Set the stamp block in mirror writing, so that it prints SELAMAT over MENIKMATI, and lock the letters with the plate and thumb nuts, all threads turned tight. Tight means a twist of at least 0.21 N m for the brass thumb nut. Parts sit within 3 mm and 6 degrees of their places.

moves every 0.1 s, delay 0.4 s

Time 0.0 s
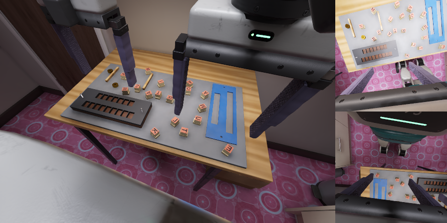C552 R522551287500600500407500535128e593495263 L463553321500600500594500465128e395485288 E521552

hold
L499500500
L496500501500499500500
L491499503501497500500
L486498505501496500500e491503492
L481499506501495500500e487505489
L476499506502493500500e483509488
L472501506502492499500e480513486
L469503505501492499500e479516485
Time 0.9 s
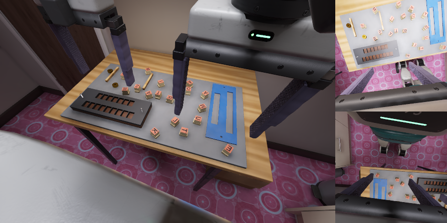C552 R522551287500600500407500535128e593495263 L461553322500600501594500467128e394486287 E521552

L468505503501492499500e479519485
L469508502500492498500e479523486
L472512500499492498500e480527489
L475515499499493498500e482530491
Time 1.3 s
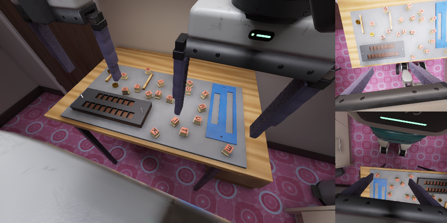C552 R522551287500600500407500535128e593495263 L449553325502600503597499478128e384492280 E521552

L480518498498495498500e485533495
L486520497497497497500e488535498
L492522497497499498500e491535502
L498523498498501498500e495534506
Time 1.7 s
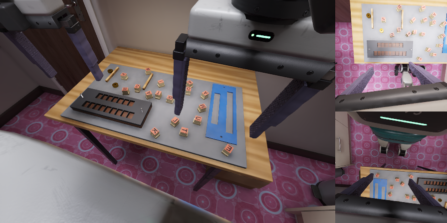C552 R522551287500600500406500535128e593495263 L437556326505600503599496488128e377501276 E521552

L504522498498502499500e499535512
L509520499497504500500e503534516
L513518500498506500500e507531519
Re500500500 L516516501499507501500e510526521
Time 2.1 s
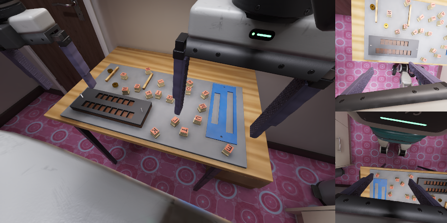C552 R522551287500600500406500535128e593495263 L431565325509600500599491494128e371517275 E521552

L518512501500508502500e512521523
L519509503501509503500e515517525
L518507504502508503500e513511521
L516505503502507503500e512507518
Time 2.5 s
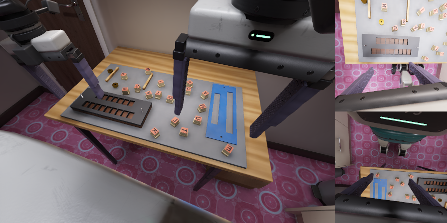C552 R522552287500600500407500535128e593495263 L435575324511599496598489487128e373534283 E521552

L513502503502507503500e514506518
L512501503502506503500e512502515
L509501502502505503500e510501512
L507500502502504502500e508500509
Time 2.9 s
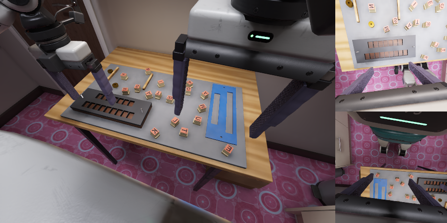C552 R522551287500600500407500536128e593495263 L442579325507600496597493476128e378539291 E521552

L504500502e505500505
Le501499501
L500500500500500500500
hold
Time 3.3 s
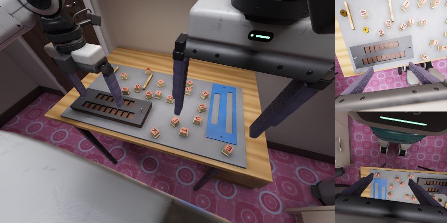C552 R522551287500600500406500535128e593495263 L448579327501600499594499466128e384541299 E521552

hold
hold
R508503498500502500460
R519507496500506500460
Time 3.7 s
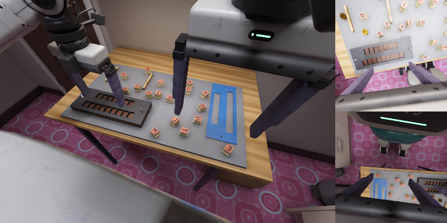C552 R522551287500600500406500535128e593495263 L448579327500600500594500465128e385540300 E521552

R535512492500511500460
R548516489500515500460
R555519487500517500460e544516464
R556519487500517500460e541516459
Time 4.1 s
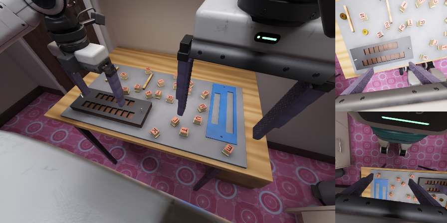C552 R526553286500600500408500539118e597496261 L448579327500600500594500465128e385540300 E521552

R554519487499517500469e537518456
R554519487499517499500
R555519487499517499500
R555519487500517499500
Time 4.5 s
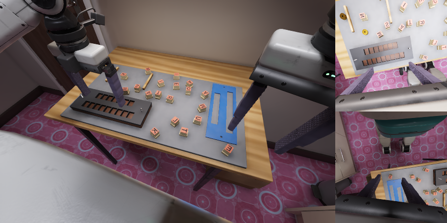C552 R550561281499600501421499561054e616504246 L448579327500600500594500465128e384540300 E521552

R555519487500517499500
R555518488500517499500
R553517489500516499500
R548516489499515499500
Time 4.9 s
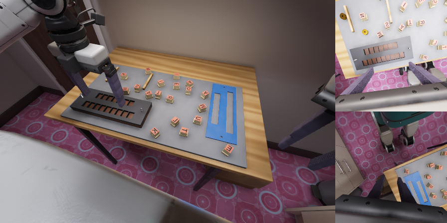C552 R571568276499600500437499578045e626511230 L448579327500600500594500465128e384540300 E521552

R534512492499511499500
R520507496500506499500
R509503499
R503501500500501499500
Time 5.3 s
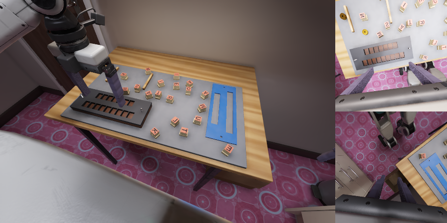C552 R595576270499600500459500591045e632522208 L448579327500600500594500465128e384540300 E521552

hold
hold
hold
B500500503
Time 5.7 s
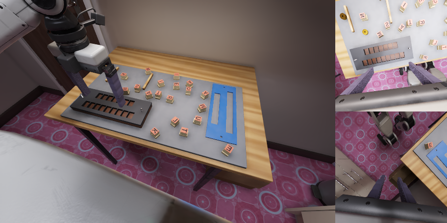C552 R603579268500600500466500594045e633526201 L448579327500600500594500465128e384540300 E521552

B500500509
B500500516
B500500523
B500500530
L499500499 B500500536
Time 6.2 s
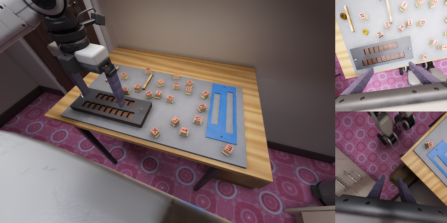C552 R603579268500600500467500594045e633526201 L448579327500600500594500465128e384540300 E521552

R499499501 B500500541
B500500546
B500500552
B500500557
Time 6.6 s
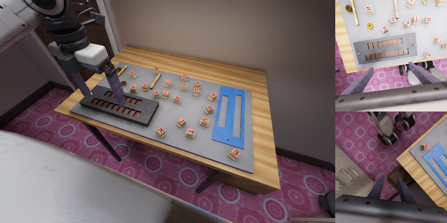C552 R603579268500600500467500594045e633526201 L448579327500600500594500465128e384540300 E521552

B500500562
B500500566
B500500569
L499500500 B500500572
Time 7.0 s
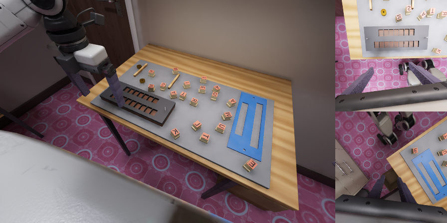C552 R602579269500600500467500594045e633525202 L448579327500600500594500465128e384540299 E521552

B500500576
B500500579
R500500501 B500500580
B500500581
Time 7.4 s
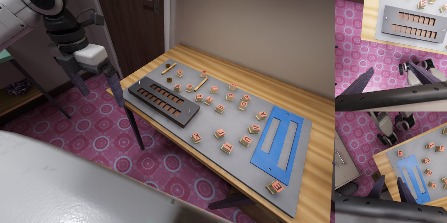C552 R603579269500600500467501594045e633525206 L448579327500600500594500465128e382540296 E521552

B500500582
B500500582
B500500581
B500500581
